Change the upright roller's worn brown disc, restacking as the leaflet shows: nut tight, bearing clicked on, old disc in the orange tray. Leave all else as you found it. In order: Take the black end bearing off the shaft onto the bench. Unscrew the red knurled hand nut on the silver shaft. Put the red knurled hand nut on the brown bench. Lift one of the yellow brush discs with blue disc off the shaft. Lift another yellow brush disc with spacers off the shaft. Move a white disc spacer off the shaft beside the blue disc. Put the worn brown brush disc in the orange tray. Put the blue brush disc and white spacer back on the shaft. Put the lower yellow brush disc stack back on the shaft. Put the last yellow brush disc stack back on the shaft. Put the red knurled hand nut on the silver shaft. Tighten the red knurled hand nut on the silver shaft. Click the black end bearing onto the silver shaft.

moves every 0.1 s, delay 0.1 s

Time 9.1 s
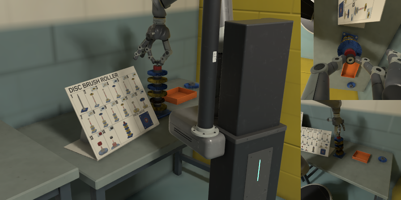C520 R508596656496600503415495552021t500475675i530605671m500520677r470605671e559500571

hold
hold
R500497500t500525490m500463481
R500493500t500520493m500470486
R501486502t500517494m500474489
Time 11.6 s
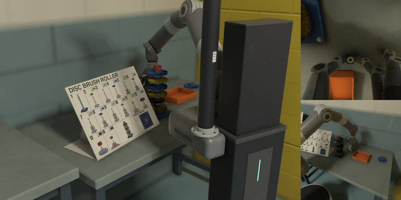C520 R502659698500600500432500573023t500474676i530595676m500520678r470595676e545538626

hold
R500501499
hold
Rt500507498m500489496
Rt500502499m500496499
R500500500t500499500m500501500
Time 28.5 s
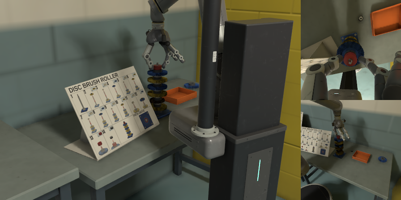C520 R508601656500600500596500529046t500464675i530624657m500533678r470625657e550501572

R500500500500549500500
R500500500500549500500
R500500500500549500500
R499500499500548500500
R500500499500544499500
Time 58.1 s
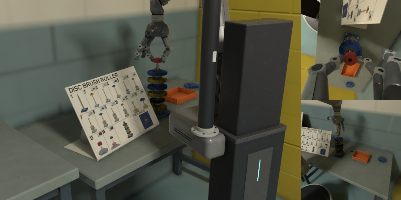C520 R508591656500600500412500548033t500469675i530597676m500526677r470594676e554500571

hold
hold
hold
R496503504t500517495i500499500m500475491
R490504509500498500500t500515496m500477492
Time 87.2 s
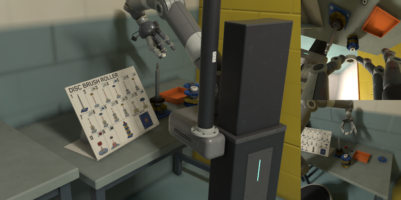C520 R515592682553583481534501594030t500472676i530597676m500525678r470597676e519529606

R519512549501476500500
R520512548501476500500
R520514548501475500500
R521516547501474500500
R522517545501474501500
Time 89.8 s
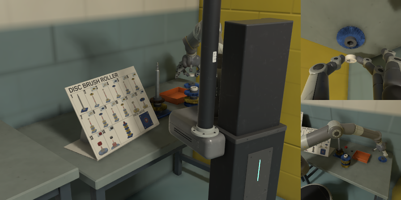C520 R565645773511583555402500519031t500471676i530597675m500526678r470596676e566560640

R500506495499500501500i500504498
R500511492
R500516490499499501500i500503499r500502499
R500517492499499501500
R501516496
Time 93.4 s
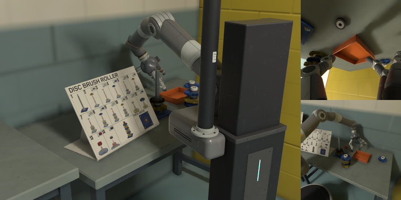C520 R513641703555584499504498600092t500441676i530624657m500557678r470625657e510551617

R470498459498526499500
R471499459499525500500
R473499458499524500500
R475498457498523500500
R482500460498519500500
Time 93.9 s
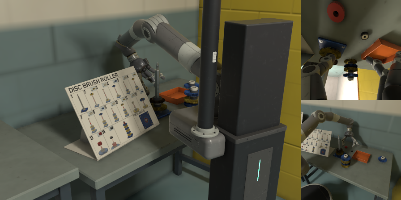C520 R497640680549583474549499587092t500441676i530624657m500557678r470625657e504552613

R493502465499514500500
R508505470499508501500
R521507475499503501500
R526508478
R524507481
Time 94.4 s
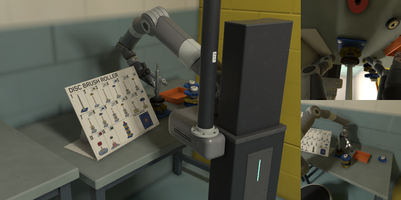C520 R500643662543583465563500577092t500441676i530624657m500557678r470625657e506540605

R518505485
R512503490
R505501495
hold
R500500500
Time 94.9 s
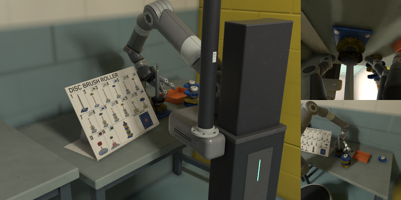C520 R507645656543583465563500577092t500441676i530624657m500557678r470625657e508536602

hold
Rt500503499m500495500
Rt500511499m500488500
Rm500488500
Rt500511500m500488500
Rt500511500m500488500
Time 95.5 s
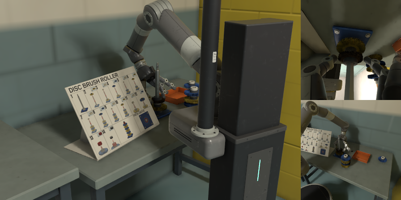C520 R507645657543583464563500577074t500450676i530624657m500546678r470625657e508536602

Rt500502500m500496500r500499501
Rt500507499i500497502m500487498r500494505
Rt500513498i500493506m500478495r500493506
R500499500t500516498i500493506m500475495r500493506
R500494500t500517497i500492506m500474494r500492506
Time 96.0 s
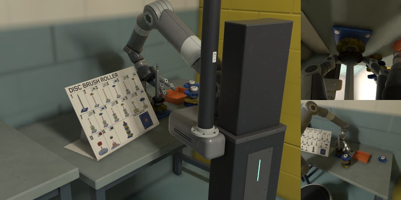C520 R507645657543583464563500577069t500451676i530619662m500544678r470619662e508536602

R500488500i500492506r500492506
R501478500i500492506m500475495r500492506
R501470501501500501500i500492505r500492505
R501466500504500504500i500492505r500492505
R501466500506500507500
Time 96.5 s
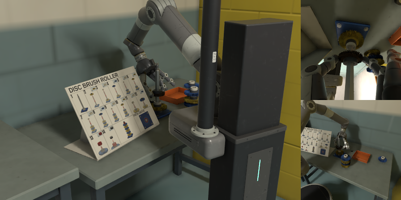C520 R507632656541585467563500577069t500452675i530606671m500544678r470606671e512528598

R502470499508500510500t500517498i500495503r500493504
R502474499510500513500
R503475499512500515500
R503475498513500516500i500498501r500497501
R503476498512500515500
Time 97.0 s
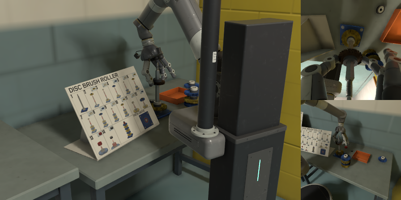C520 R507618656518597486563500578068t500452676i530602674m500543678r470599675e529510583

R503477498510500513500i500498501r500497501
R502476499506501508500r500496501
R501474500
R500470501
R500465500500500500500
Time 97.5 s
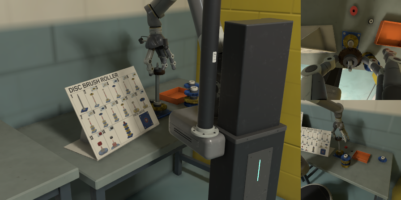C520 R508604656505600495564500577068t500452676i530600675m500543678r470594676e541503573

R500462501
R502465503
R509479517501500499500
R517494532502500498500
R522507541503501498500
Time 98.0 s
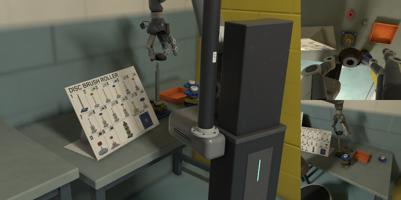C520 R512590663506600498564498577068t500452676i530600675m500543678r470594676e542503574

R522515543504501498500
R522521542505501498500
R521525541505501498500
R520528539505501498500
R520530538506501498500
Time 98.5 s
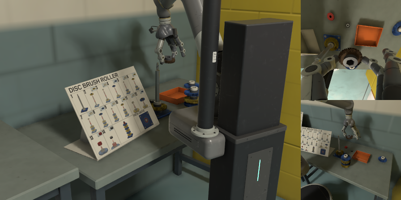C520 R524601686510599504565490575068t500452676i530600675m500543678r470594676e536510589

R519533537506501498500
R518535536506501498500
R516536534506501498500
R515537533506501498500
R515540531506501498500
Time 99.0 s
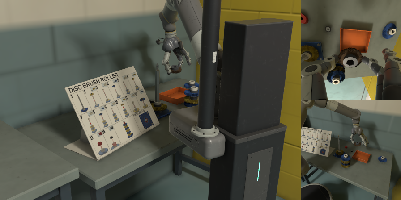C520 R534620705515598513566481573068t500452676i530600675m500543678r470594676e532521604

R514541529505501498500
R511540523504501498500
R507538518504501499500
R503530509
R501521502
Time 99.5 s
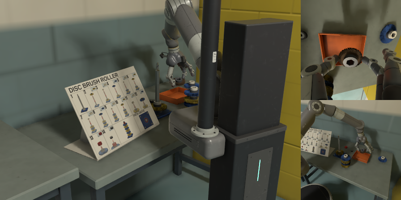C520 R539641717518597517566475570068t500452676i530600675m500543678r470594676e529532615

R500510499
R500503500
hold
hold
R497507499501501500500
R496515498
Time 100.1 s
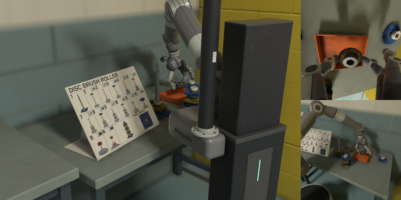C520 R539644717518597519567474570068t500452676i530600675m500543678r470594676e528533616

R497522498
R500525499
R500521499
R500514500
R500506500
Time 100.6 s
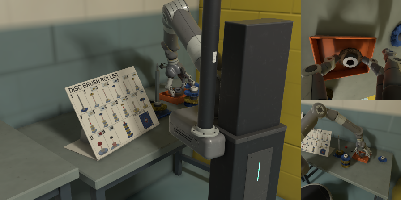C520 R538655716518597519567474569068t500452676i530600675m500543678r470594676e526538619

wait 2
Rt500508499m500487498
R500500500t500499500m500499500
Rt500498500m500501500
Rt500497500m500502500
Rt500496500m500503500
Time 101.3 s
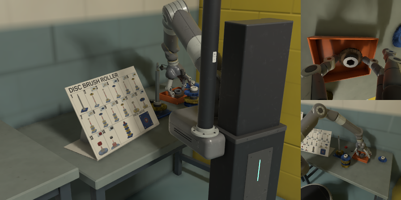C520 R538656716518597519567474569072t500451676i530600675m500546678r470594676e527538619

R500499500t500491500i500507496m500508500r500509496
R500492500t500481500i500514491m500517500r500519490
R500484500t500475499i500515490m500521500
R500473500t500483500i500514490r500516489
R502468502499497499500t500492500i500512490r500513490
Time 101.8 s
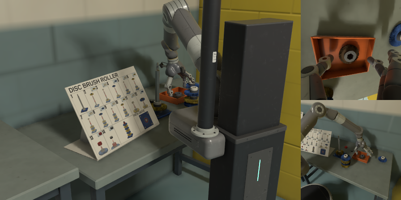C520 R538649716518597519567474569114t500429676i530615665m500567678r470613666e527535616

R507475512495484497500t500499500i500509493r500511492
R512487523492470495500i500506495
R515496529490462493500r500503497
R516498528491459491500
R515499527493458489500i500502498r500501499
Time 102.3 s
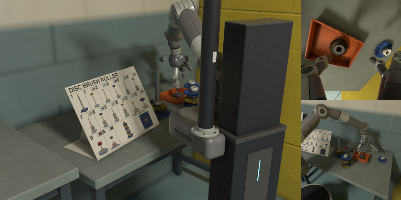C520 R544641728519597516517481597117t500429676i530622659m500569678r470621660e537539625

R514500526495458488500r500503497
R514501525497458487500r500503497
R515500524500458487500r500505496
R515499525503458487500r500503497
R516500525505458487500
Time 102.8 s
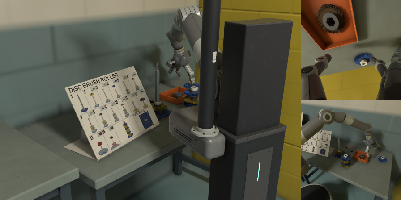C520 R553641742525592530438492578118t500428676i530622659m500569678r470622660e543543629

R517500526507458488500r500504496
R518500526508460490500r500503497
R516500521508468493500
R512499516507478496500
R505499508504489499500r500503497
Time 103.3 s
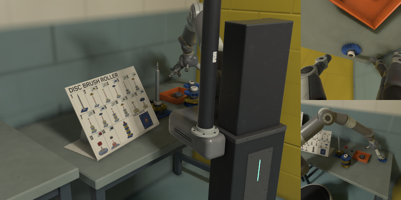C520 R561641755513584553403500523118t500428676i530622659m500569678r470619662e558540630

R502500502
Rr500503497
R500500500500500500500r500503497
Rr500503497
hold
hold
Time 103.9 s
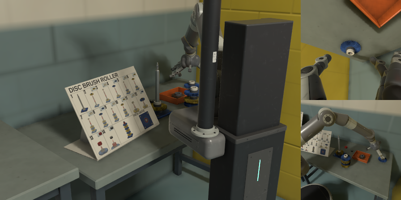C520 R562641756511583554402500520118t500428676i530622659m500569678r470616665e559540630

hold
R500508501
R500516502r500506495
R501523503500501500500
R501525504501501500500
R502523509501501500500r500505496
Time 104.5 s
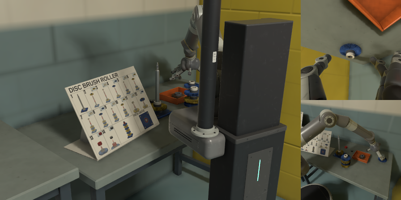C520 R562649757512583554402500521118t500428676i530622659m500569678r470618663e558545633

R503518516r500505496
R504516520r500505496
R504516520r500504496
R504513516
R503508511r500503497
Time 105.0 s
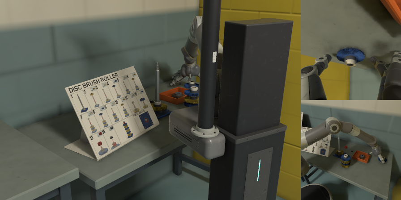C520 R564659766512583554402500522118t500428676i530623659m500569678r470622659e560559640

R501503505
Rr500503497
Rr500504496
hold
Rt500504500i500502498m500496500r500504497
Rt500512500m500488500
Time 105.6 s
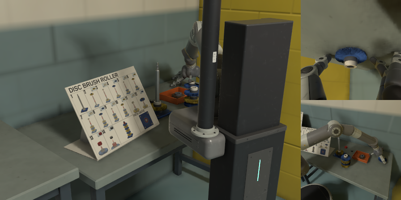C520 R564660768512583555402500522118t500429676i530622659m500569678r470622660e560561641

hold
Rt500510500m500488500
Rt500507500m500488500
Rm500489500
R500502500t500495500m500498500
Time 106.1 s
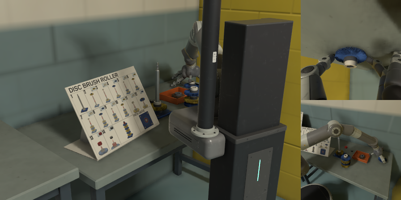C520 R564660768512583555402500522095t500438675i530622660m500556678r470625657e560560641

Rt500499501i500502498m500495500r500497502
Rt500503501i500498502m500490500r500493506
Rt500506501i500493505m500488500r500493506
R500501500t500508500i500491507m500485499r500492506
R500496500t500510500i500492506m500485499r500492506
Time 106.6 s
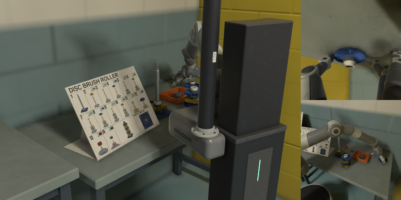C520 R564660768512583555402499522093t500436676i530617663m500553678r470617663e560561641

R500489499t500511500i500492506r500492506
R498476497500502500500i500492505r500492505
R495465493500506500500i500494504r500492505
R490459484500511500500i500494503r500492505
R485458476499515499500i500494504r500492505
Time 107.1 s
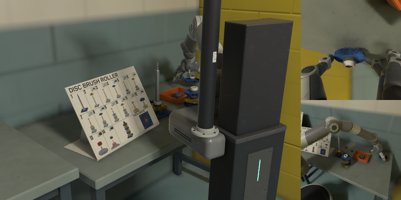C520 R562646764516583554405499530093t500437676i530606671m500553678r470605671e556551636

R482458471499518499500i500495503r500493504
R481460469499520499500i500495502
R481462468500521500500i500499501
R480462467500522499500i500498501r500498500
R480464465499523499500
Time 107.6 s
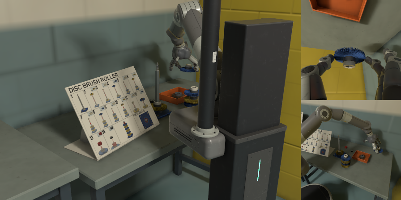C520 R552625747534583545422499562093t500437676i530601674m500553678r470598675e538536623

R479466464499523499500i500501499r500498501
R479467463499524499500i500500499r500498501
R479469463499524500500
R478471462499524500500i500497501
R478473461498525499500i500495502
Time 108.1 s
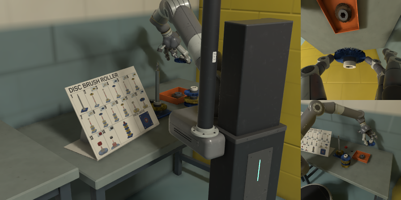C520 R541607727549583526455498590093t500437676i530599674m500553678r470595676e526532613

R477474460498525499500
R478477459499524499500
R478479457499524499500
R477481456499525500500
R477484456499524500500
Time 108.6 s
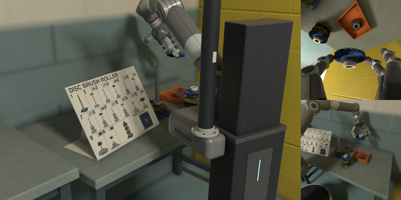C520 R529595703555583502499498600093t500437676i530595676m500553678r470595676e518532607

R478486455498523499500
R478489454498523499500
R477492455499522500500
R478494453499521500500
R478495453498521500500
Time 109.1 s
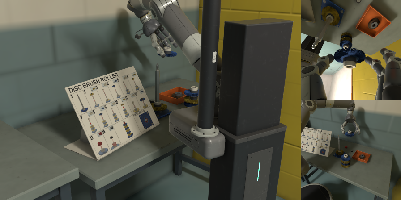C520 R516589678551583480539498592093t500437676i530595676m500553678r470595676e513528599

R478498454498520500500
R479500457499517499500
R484500466499513500500
R489500478498508500500
R496500490498504500500
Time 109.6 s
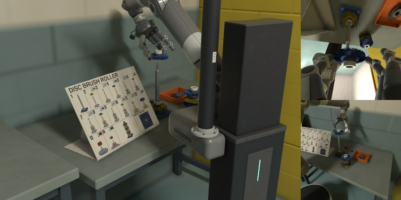C520 R506588658544583466562499578093t500437676i530595676m500553678r470595676e512524590

hold
hold
hold
R500507501500502499500
R501514501500503497500
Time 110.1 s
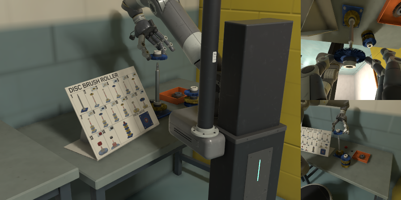C520 R506589657543583464564500577093t500437676i530595676m500553678r470595676e512524590

R501521501
R501524500500501499500
R501524500
R500522500
R499520500
